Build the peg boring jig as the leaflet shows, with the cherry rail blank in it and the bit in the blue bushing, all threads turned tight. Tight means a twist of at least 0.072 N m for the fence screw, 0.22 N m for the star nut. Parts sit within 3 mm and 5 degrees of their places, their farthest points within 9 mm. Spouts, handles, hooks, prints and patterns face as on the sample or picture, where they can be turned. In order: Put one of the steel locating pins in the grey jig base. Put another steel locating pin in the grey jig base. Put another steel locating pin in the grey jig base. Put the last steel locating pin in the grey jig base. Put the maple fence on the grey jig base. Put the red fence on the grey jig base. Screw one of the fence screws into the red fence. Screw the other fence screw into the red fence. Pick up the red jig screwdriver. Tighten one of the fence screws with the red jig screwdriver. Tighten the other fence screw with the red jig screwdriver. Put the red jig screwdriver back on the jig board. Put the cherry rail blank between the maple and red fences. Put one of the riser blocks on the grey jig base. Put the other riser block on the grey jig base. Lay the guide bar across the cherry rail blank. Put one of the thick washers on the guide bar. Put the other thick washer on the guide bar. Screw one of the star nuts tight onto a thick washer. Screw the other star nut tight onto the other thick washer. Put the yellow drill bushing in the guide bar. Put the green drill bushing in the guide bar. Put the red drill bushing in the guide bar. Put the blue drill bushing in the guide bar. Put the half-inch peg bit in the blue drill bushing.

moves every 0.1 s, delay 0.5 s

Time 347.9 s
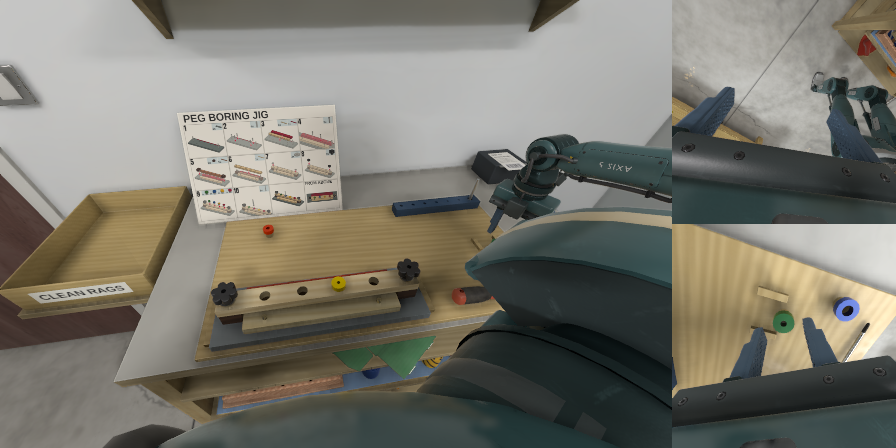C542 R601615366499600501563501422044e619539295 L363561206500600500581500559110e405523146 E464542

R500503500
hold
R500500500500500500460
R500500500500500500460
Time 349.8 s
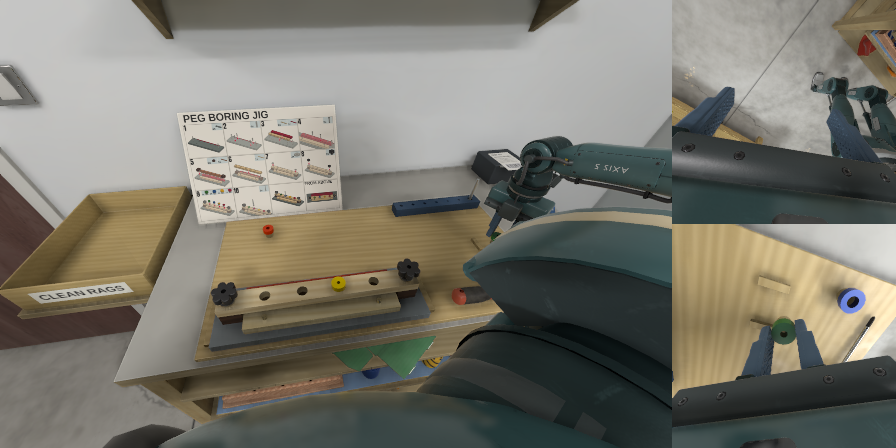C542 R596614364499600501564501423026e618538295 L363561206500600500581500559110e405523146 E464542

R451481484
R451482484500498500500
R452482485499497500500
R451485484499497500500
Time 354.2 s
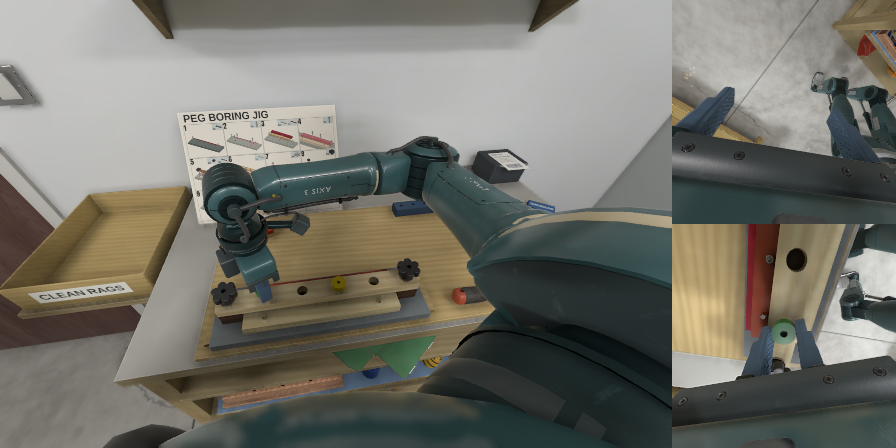C542 R468606322500600501554501416026e538559347 L363561206500600500581500559110e405523146 E464542

hold
R500503500
R500500500500500500510
hold
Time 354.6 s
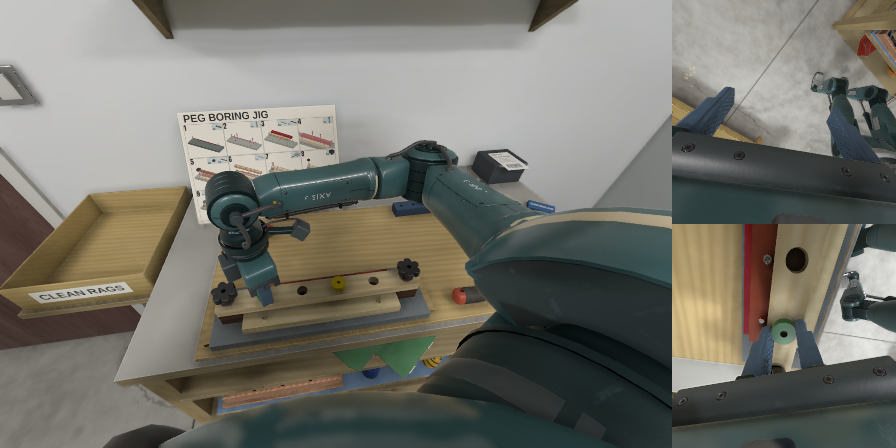C542 R468609322500600501553501415027e538560347 L363561206500600500581500559110e405523146 E464542

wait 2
R500498500
R499489503
R498479508500499500500
R495481524500497500500
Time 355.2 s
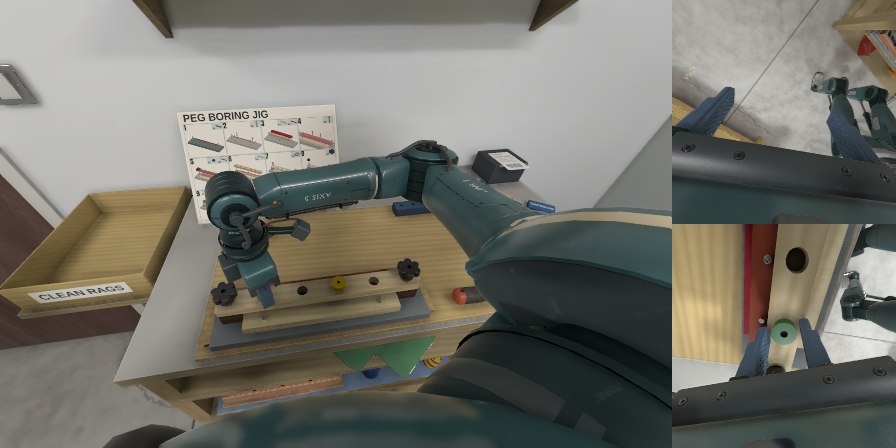C542 R468609321500600501553501415036e539560346 L363561206500600500581500559110e405523146 E464542

R492489539500497500508
R491500548500497500500
R491507549500497500500
R491512549500497500500
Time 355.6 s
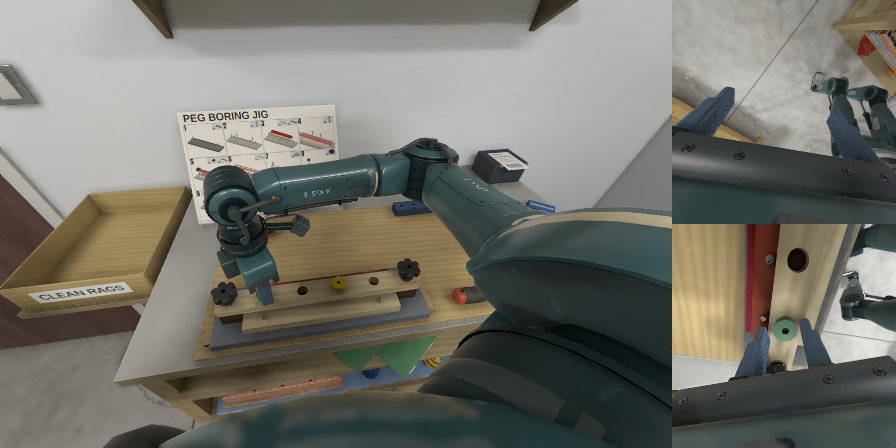C542 R468606322500600501553500415036e538559347 L363561206500600500581500559110e405523146 E464542

R490513548500497500500
R490514548501497500500
R490515548501497501500
R490515547501497501500
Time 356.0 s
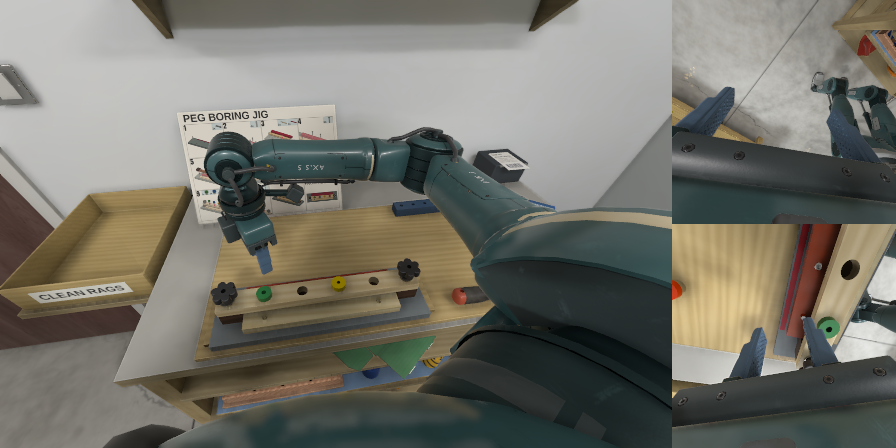C542 R464602339500600500557500418044e539556347 L363561206500600500581500559110e405523146 E464542

R491514546
R492512537501498500500
R494509526
R497506513
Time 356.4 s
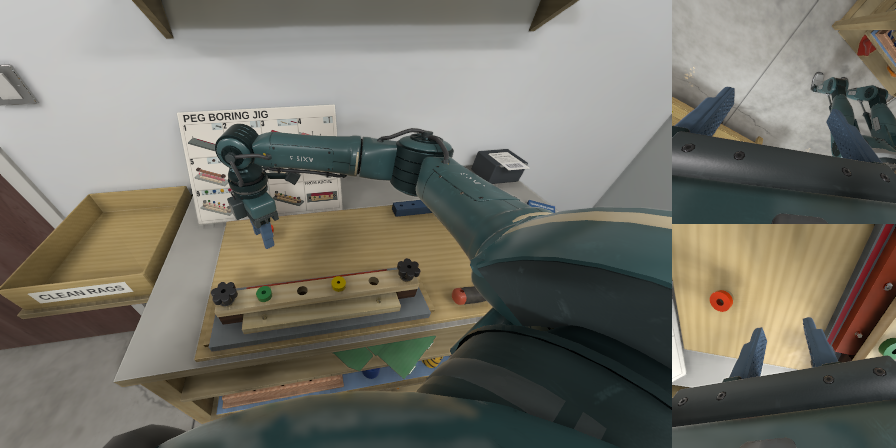C542 R460608359500600500560500420044e535556347 L363561206500600500581500559110e405523146 E464542

R499502505
hold
hold
hold
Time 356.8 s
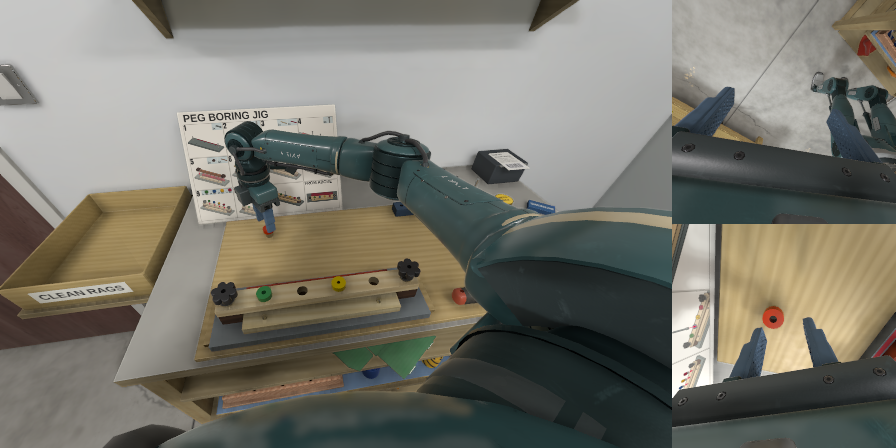C542 R457613376499600500563500422044e526557345 L363561206500600500581500559110e405523146 E464542

hold
R500507500
R500514500
R500518500
R500515500
R500509500
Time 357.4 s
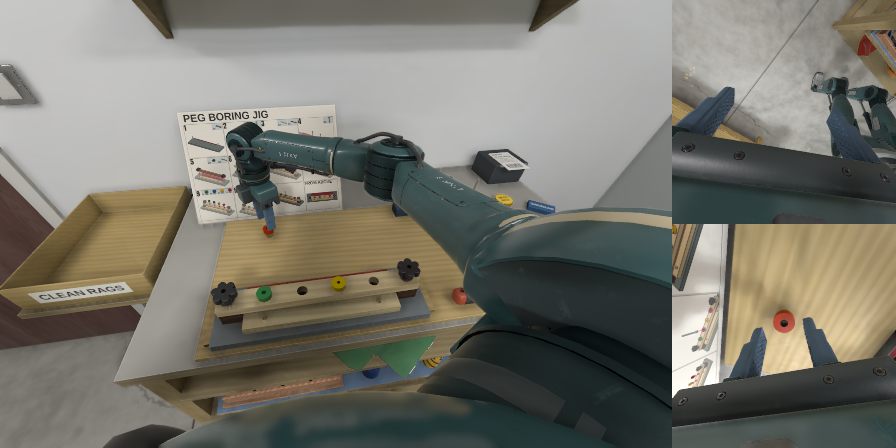C542 R456614378499600501563501422044e524557344 L363561206500600500581500559110e405523146 E464542

R500503500
hold
R500500500500500500460
R500500500500500500460
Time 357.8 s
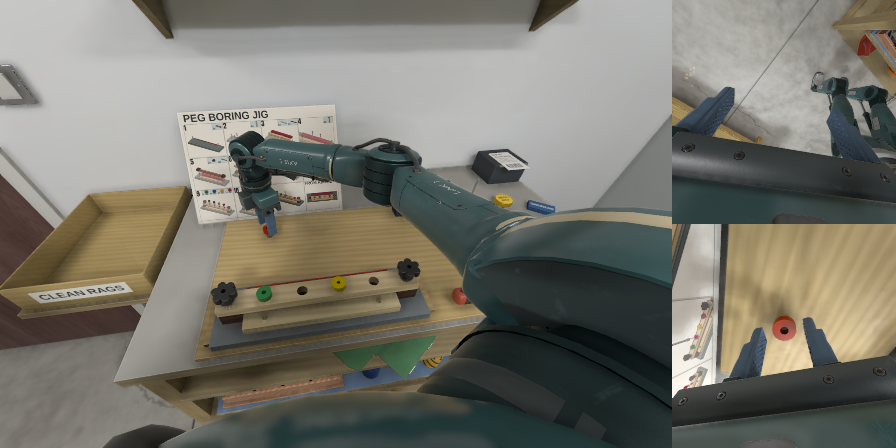C542 R456619379499600501563501422044e523559344 L363561206500600500581500559110e405523146 E464542

R500500500500500500460
hold
hold
hold
hold
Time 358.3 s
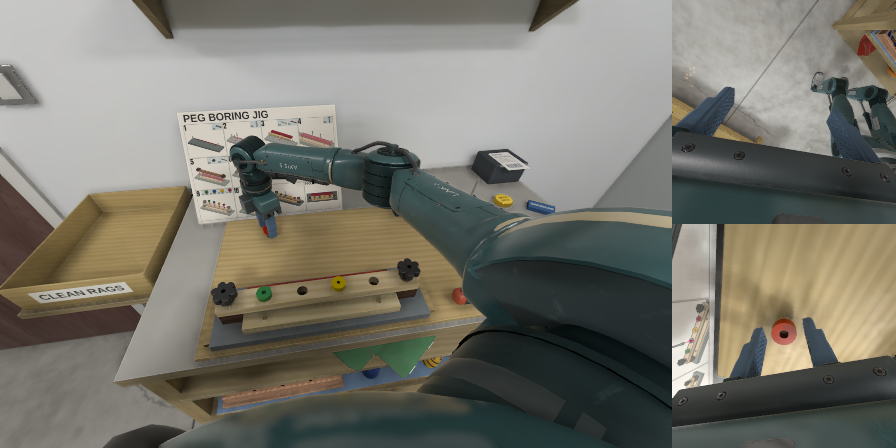C542 R456621378499600501563501422040e523560344 L363561206500600500581500559110e405523146 E464542

hold
R505489496500498500500
R512478491500497500500
R526476481500497500500
R537482471499496500500
R543485467499495500500
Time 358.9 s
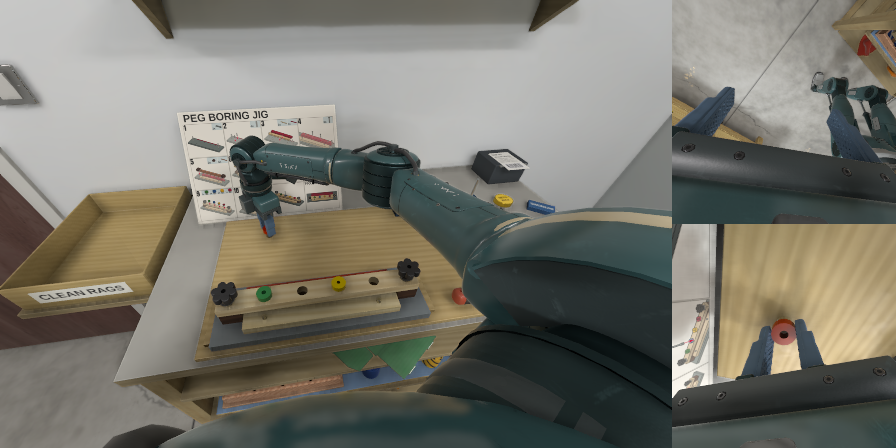C542 R456621378499600501563501422027e523560344 L363561206500600500581500559110e405523146 E464542

R544485466499495499500
R544485466499495499500
R544485466499495500500
R544485466499495500500
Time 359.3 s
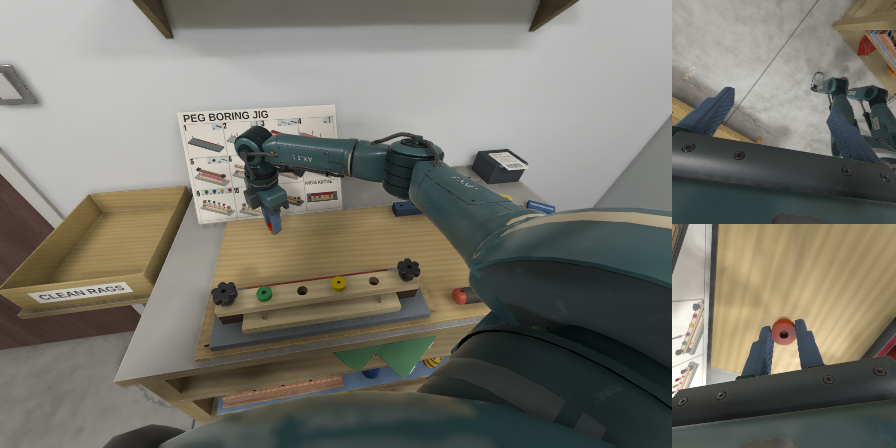C542 R464613373499600501566502425027e532558346 L363561206501600500581500559110e405523146 E464542

R544486466499495499500
R544487466499495499500e545489486
R545490466499495499500e544487483
R545493465499495500500
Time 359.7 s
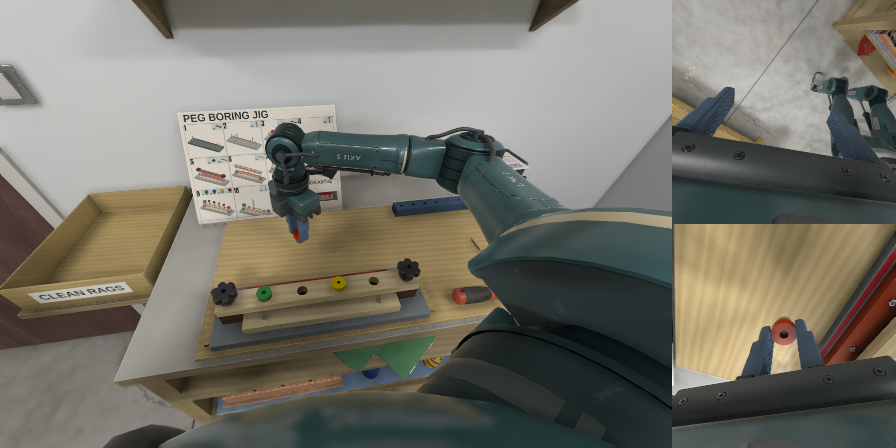C542 R482607359499600501572501430027e554556347 L363561206501600500581500559110e405523146 E464542

R544496466499495500500
R536498472499496500500
R527499480500497499500
R514500489500498499500
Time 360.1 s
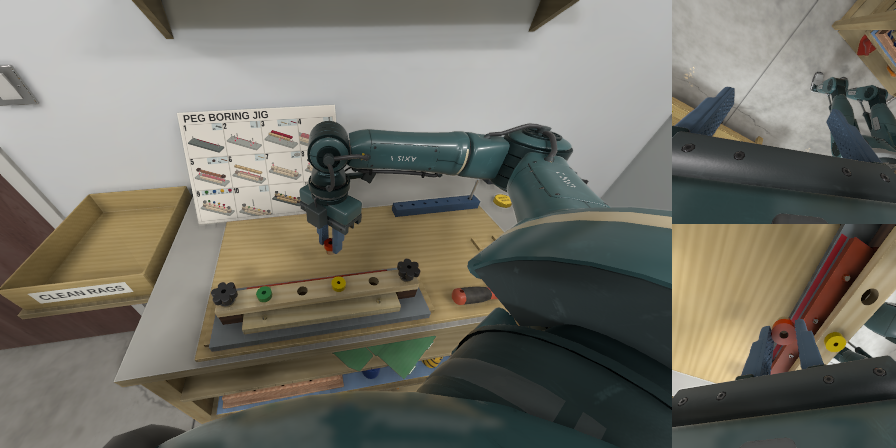C542 R501602345499600501576501436027e574553342 L363562206501600500581500559110e405523146 E464542

R505500496
hold
hold
R500506500
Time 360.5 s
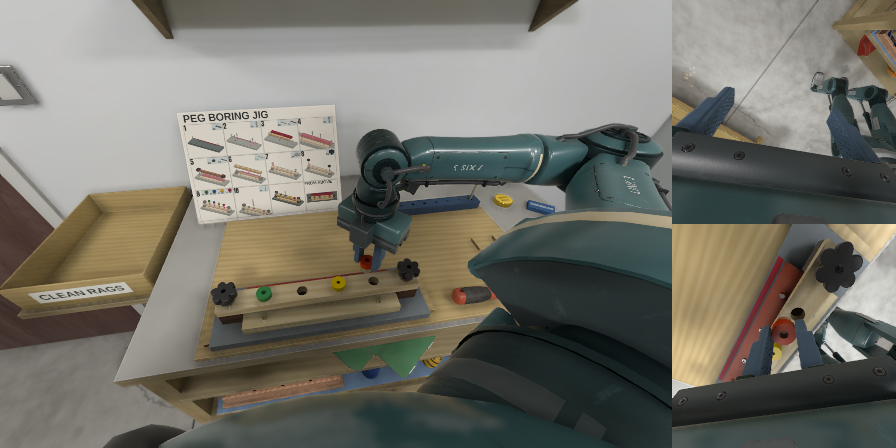C542 R517600332499600501580501441027e592548333 L363561206500600500581500559110e404523146 E464542

R500512500
R500513500
R499510500
R500507500
R500506499499502500500
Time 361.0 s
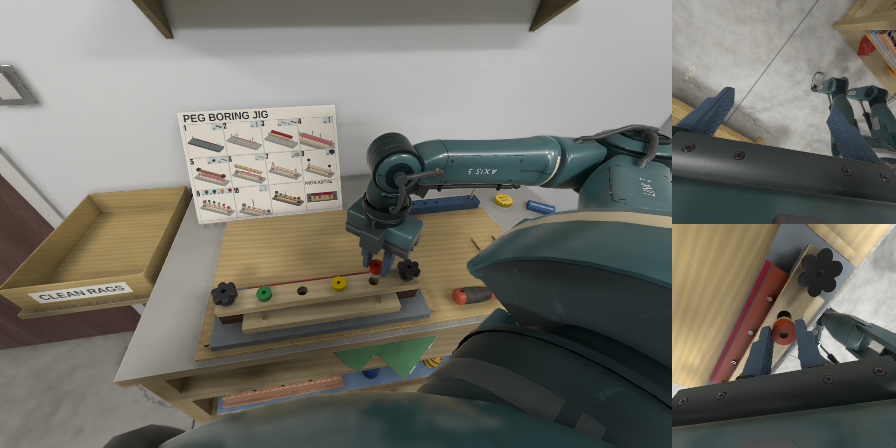C542 R520600330500600501581501442027e595548330 L363561206500600500581500559110e405523146 E464542

R500505499499511500500
R501505500499520500500
R501505500500525500500
R501505500500525499500
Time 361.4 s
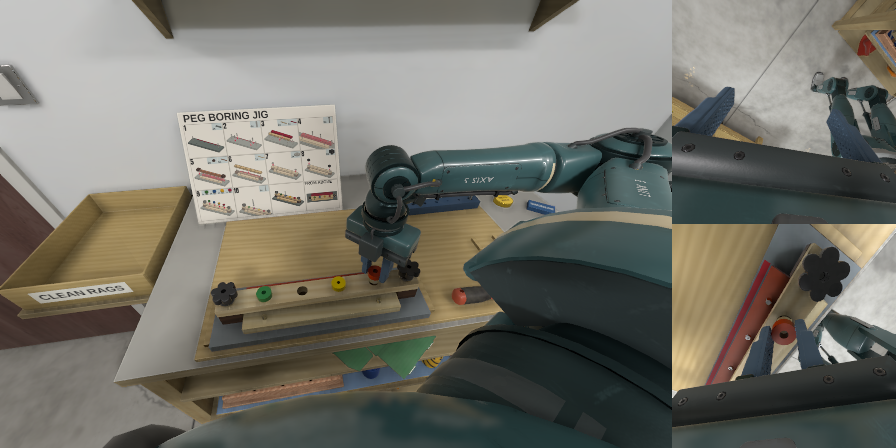C542 R520605330500600501581501442027e595549330 L363561206500600500581500559110e405523146 E464542

R501504500500516499500
hold
R501503500500502500500
hold
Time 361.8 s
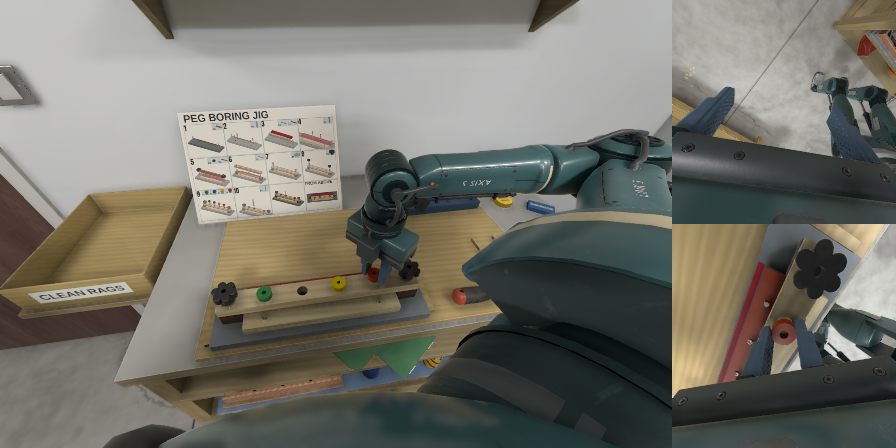C542 R520606330499600500572501430027e595549330 L363562206500600500581500559110e405523146 E464542

hold
R501506500
R501510500
R501512500
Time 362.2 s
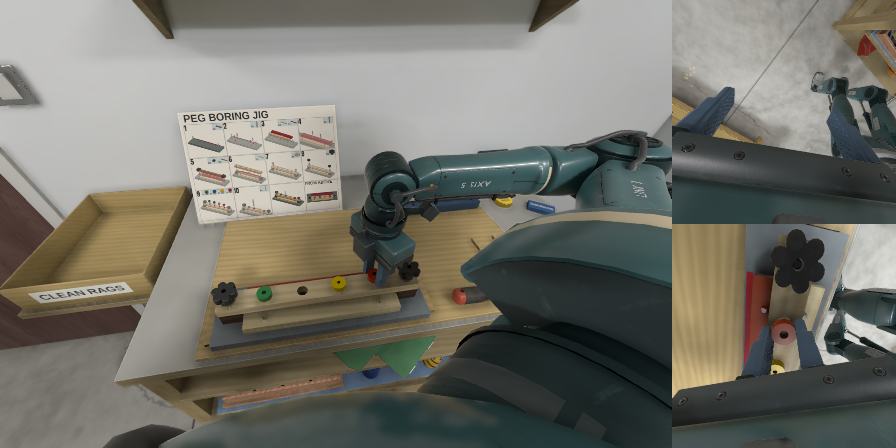C542 R520607330500600500554501416027e595549330 L363561206500600500581500559110e405523146 E464542

R501511500
R501508500
R501506500
hold
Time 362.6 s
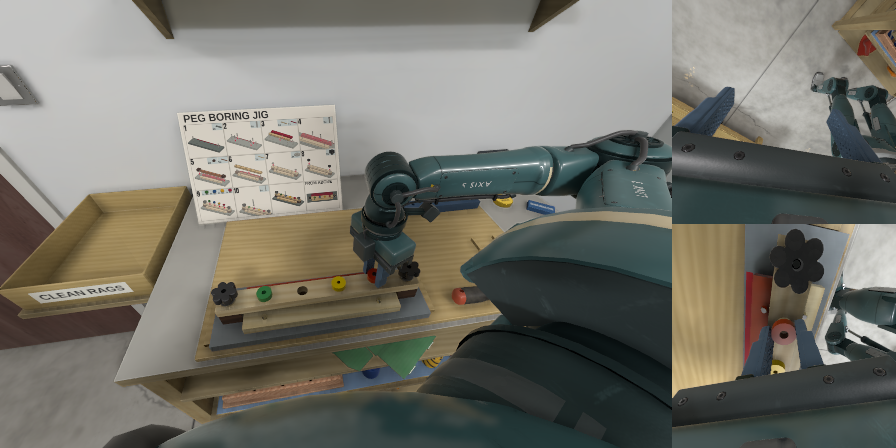C542 R520607330500600501553501415027e595550330 L363561206500600500581500559110e405523146 E464542

hold
R500503500
R500501500500500500510
R500500500
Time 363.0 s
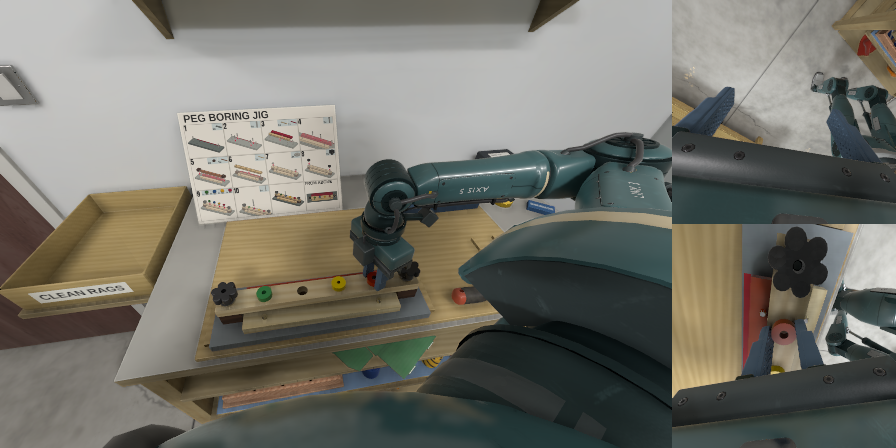C542 R520610330500600501553501415027e595550330 L363561206500600500581500559110e405523146 E464542

hold
hold
R500498500
R501486501
R504474501500499500500
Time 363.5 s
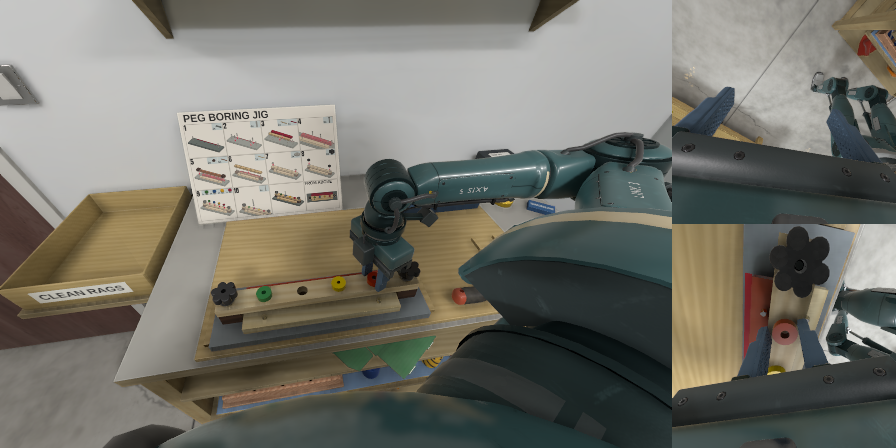C542 R520609330499600501553501415036e595550330 L363561206500600500581500559110e405523146 E464542

R518470504500498500500
R535473508500498500508
R548484510500498500500
R553495511
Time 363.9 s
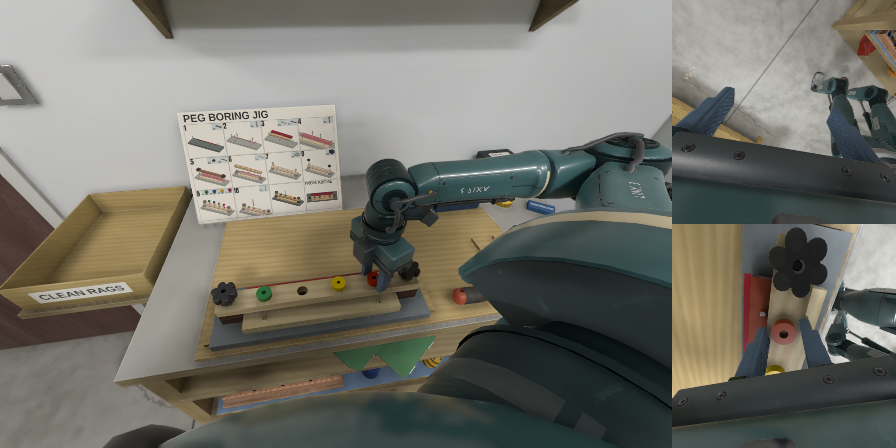C542 R520609330500600501553501415037e595550330 L363561206500600500581500559110e405523146 E464542

R554504511500498500500e532487446
R554508511e525491448
R553510512500498500500
R553512512500498499500
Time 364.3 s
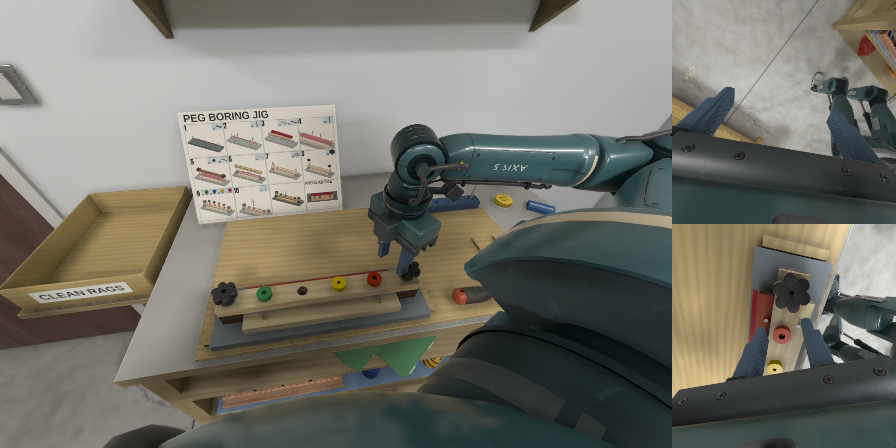C542 R530597332499600501555501417044e602545323 L363561206501600500581500559110e405523146 E464542

R553514511500498499500
R553514511500498499500
R553513512500498500500e504496475
R553513512500498500500e503499480
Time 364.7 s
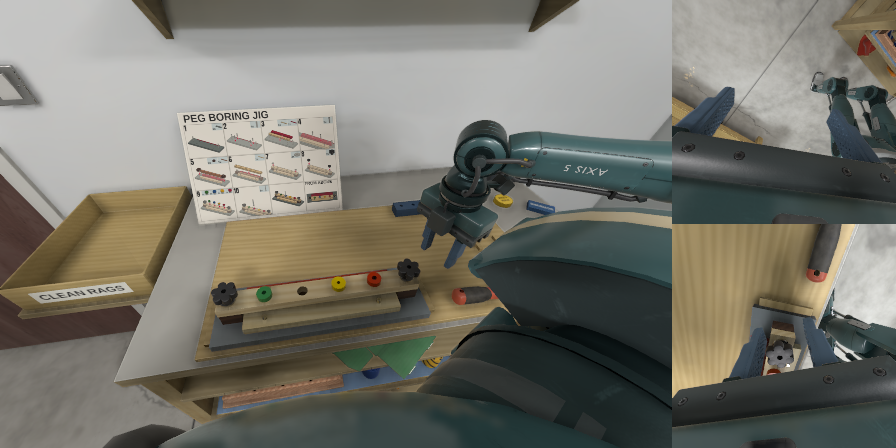C542 R552599337498600501557502418045e617540301 L363562206501600500581500559110e405523146 E464542

R553513512500498499500e502500486
R553513511500498499500e501500491
R553514511e501502494
R551513511500498500500e501504498
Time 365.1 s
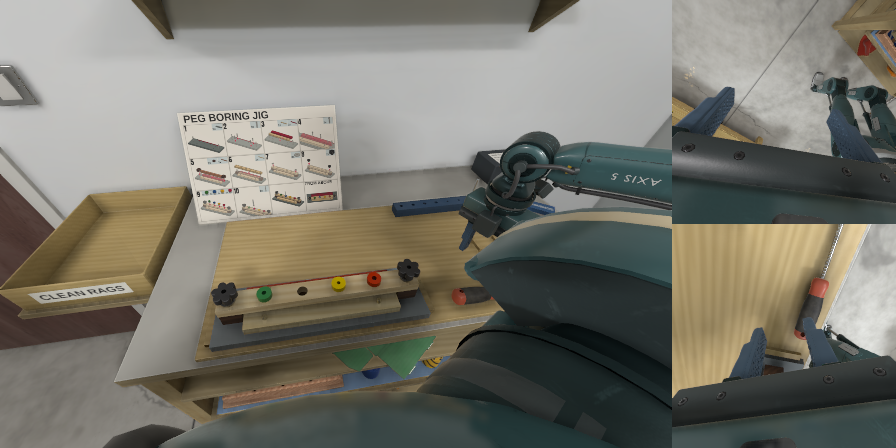C542 R575605342499600501559501420045e621536285 L363562206500600500581500559110e405523146 E464542

R542511510
R530509507
R515505504501499499500
hold
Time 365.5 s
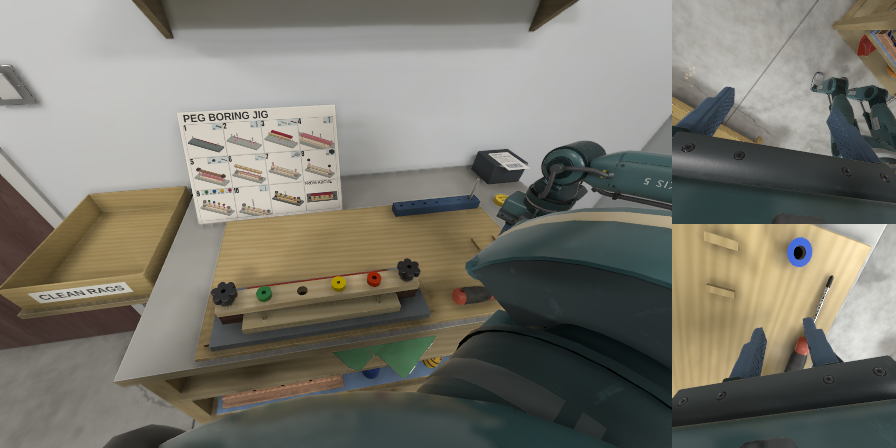C542 R597610347499600500561501421045e622535279 L363561206500600500581500559110e405523146 E464542

R500500500
hold
R500501500
R499507500
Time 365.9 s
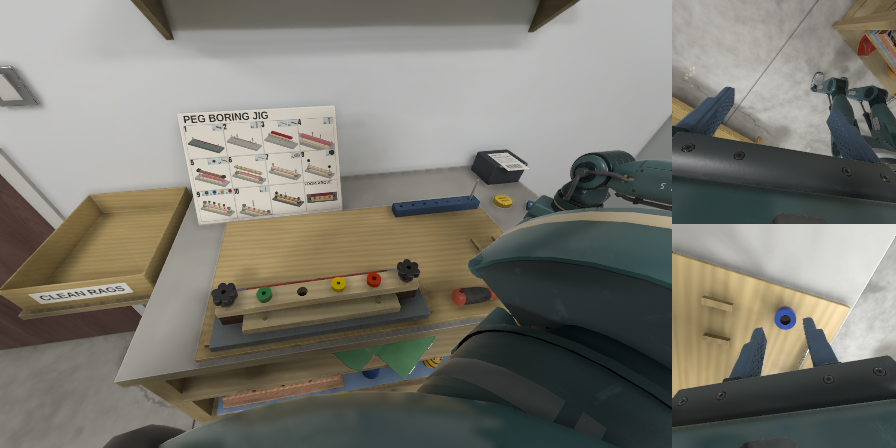C542 R613615351498600501563501422045e622537279 L363562206500600500581500559110e405523146 E464542

R499514499
R499517500
R500515500
R500509500
hold
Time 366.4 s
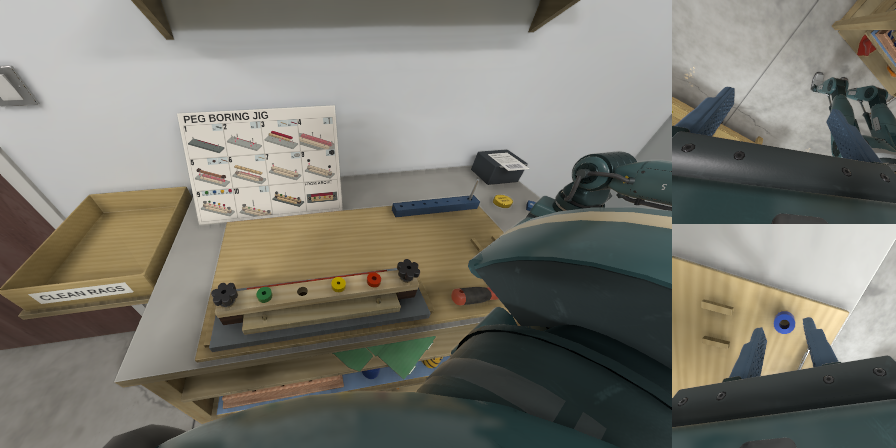C542 R614616351499600501563502422045e622537279 L363562206500600500581500559110e405523146 E464542

hold
R500500500499500500460
R500500500499500500460
R500500500500500500460
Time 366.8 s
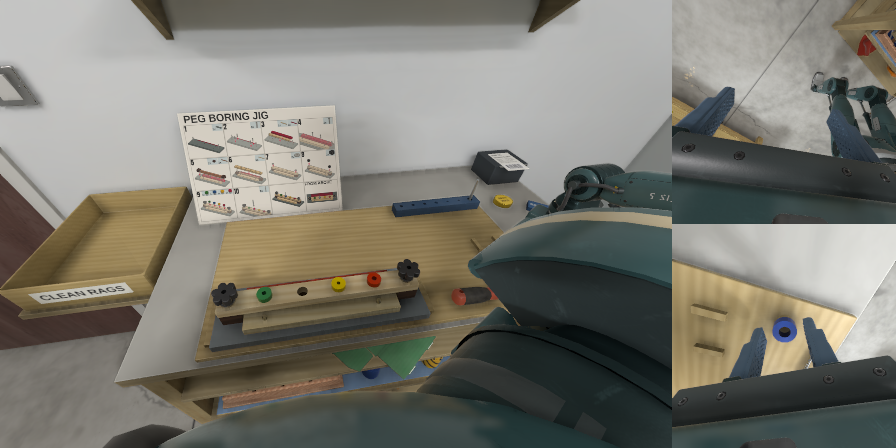C542 R613622351499600501563501422045e622538281 L363562206500600500581500559110e405523146 E464542

R500500500500500500467
hold
hold
hold
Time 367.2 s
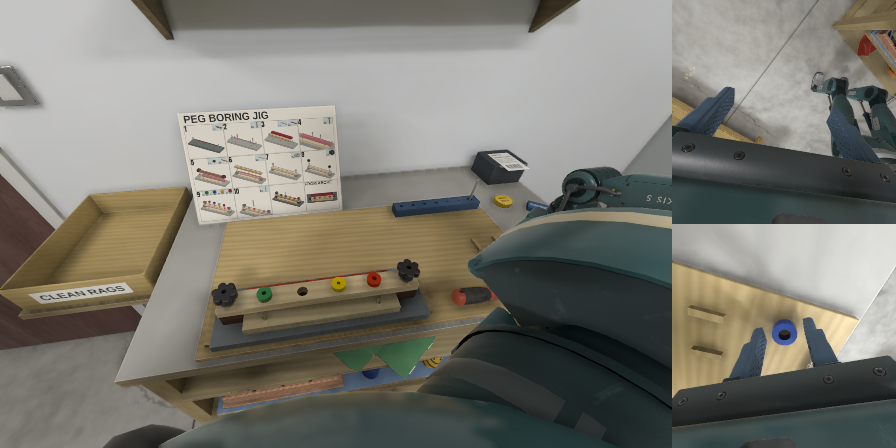C542 R613623351499600501563501422042e622538282 L363562206500600500581500559110e405523146 E464542

hold
R495489499500499500500
R486478497e501499491
R471475494500498500500
R457478492500497500500
R450481490500497500500
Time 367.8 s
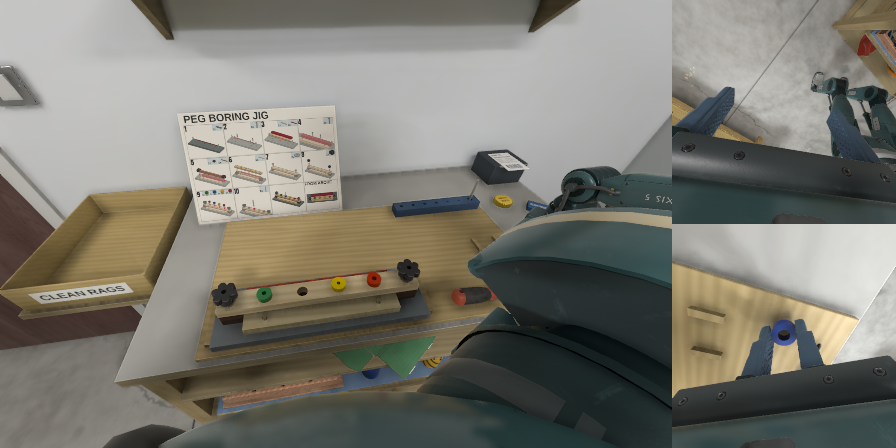C542 R613623351499600500563501422027e622538282 L363562206500600500581500559110e405523146 E464542

R449482490500497501500
R449481490499497501500e499503509
R449481490499497501500
R449481490500497500500
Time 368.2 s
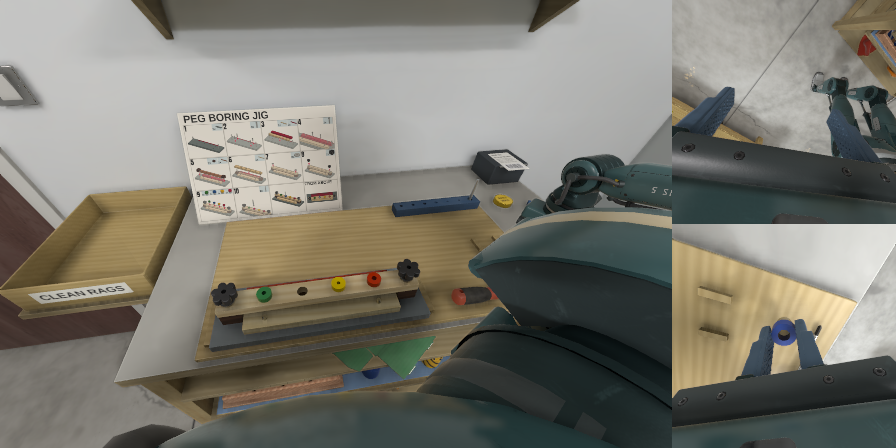C542 R607615349499600501564501423027e622537279 L363562206500600500581500559110e405523146 E464542

R449482490500497500500
R449482490500497500500
R449482490500497501500
R449482490500497501500e487511539
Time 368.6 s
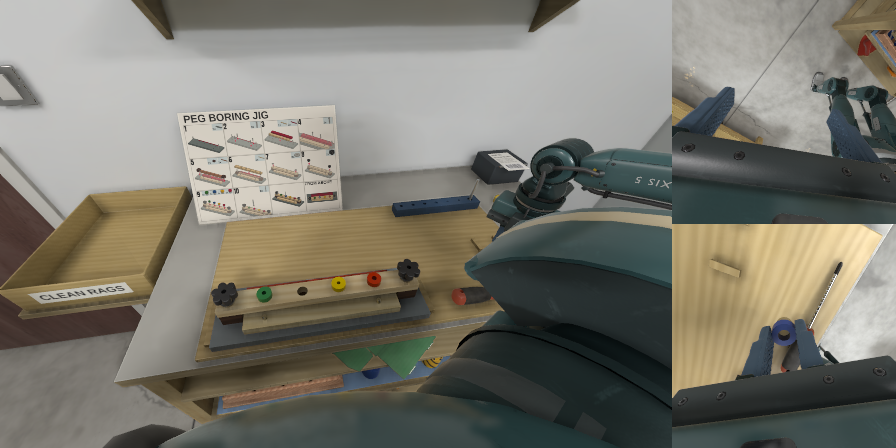C542 R586607345499600500568501427027e622535281 L363562206500600500581500559110e405523146 E464542

R448484490500497501500e483515545
R448489490500497500500
R447495490500497500500
R446501489499497500500
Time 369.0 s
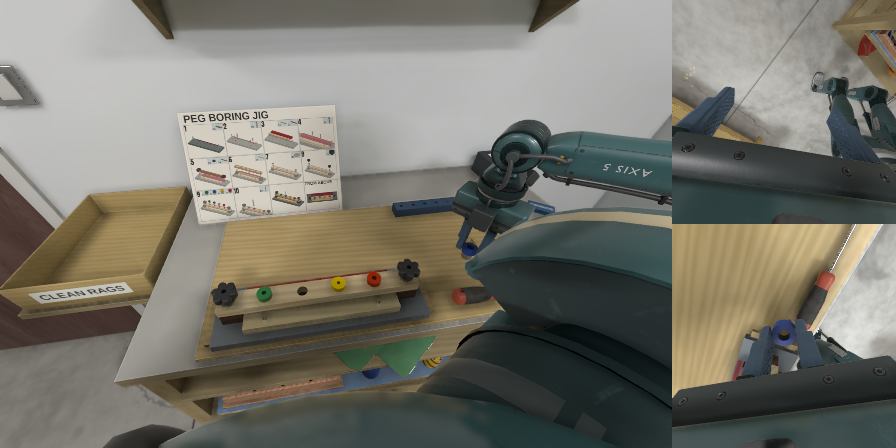C542 R565599341500600500571500430027e620536290 L363562206500600500581500559110e405523146 E464542

R446504490500497501500
R447506490500497501500
R446507489500497501500
R446507489500497501500
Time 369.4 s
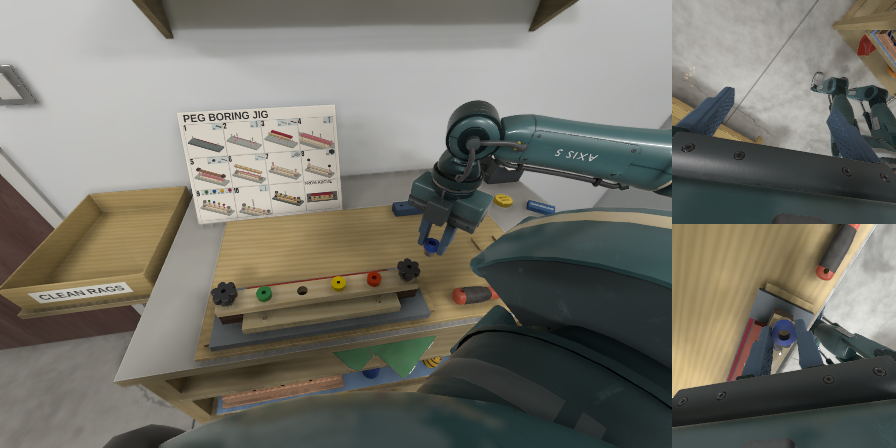C542 R543592336500600501574501433027e613541309 L363561206500600500581500559110e405523146 E464542

R446507490500497500500
R447506490500497500500e439509525
R449507489500497501500e444506518
R460509492
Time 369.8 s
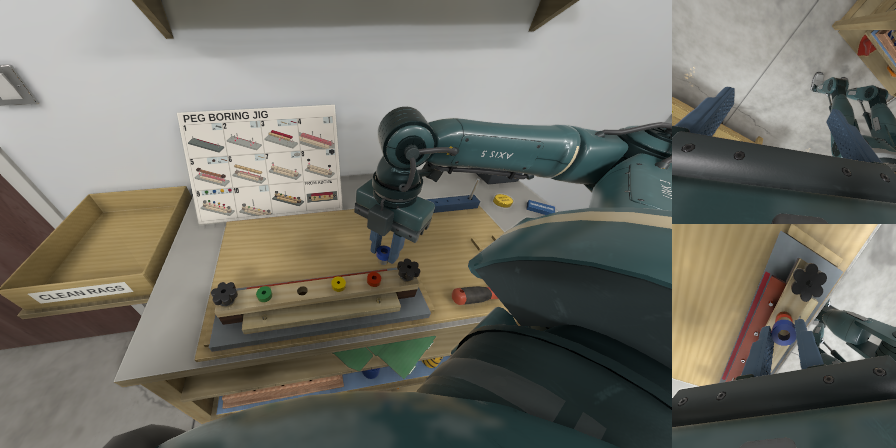C542 R520593332500600500577500436027e595547330 L363561206500600500581500559110e405523146 E464542

R474511495500499501500
R488508498
hold
hold
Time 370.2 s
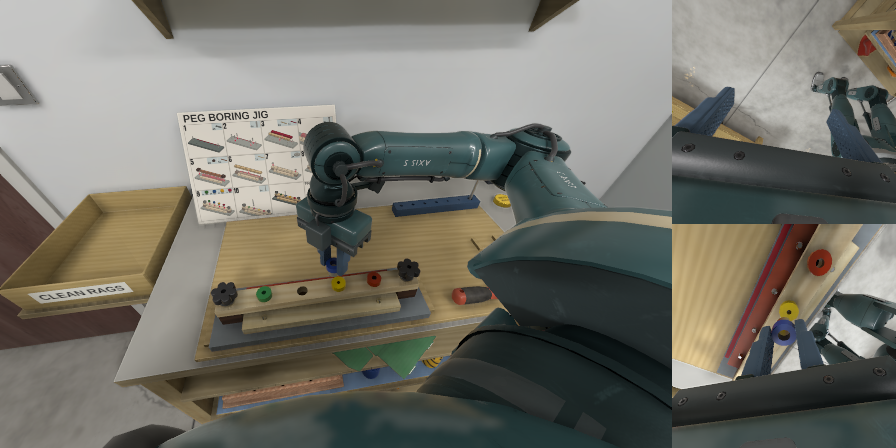C542 R498596327500600500580500440027e570553344 L363561206500600500581500559110e405523146 E464542

hold
hold
R500507499
R500512499
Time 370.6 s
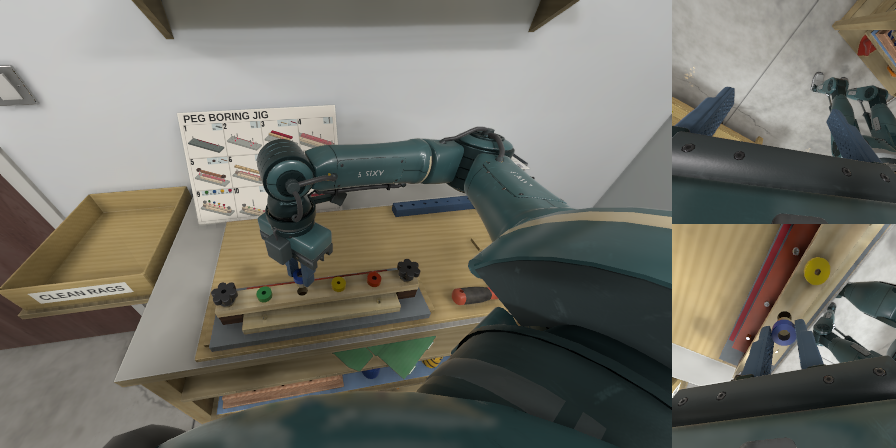C542 R485600325500600500581500441027e557555347 L363562206500600500581500559110e405523146 E464542

R500512499
R500509500
R500508499
R501507500500501499500
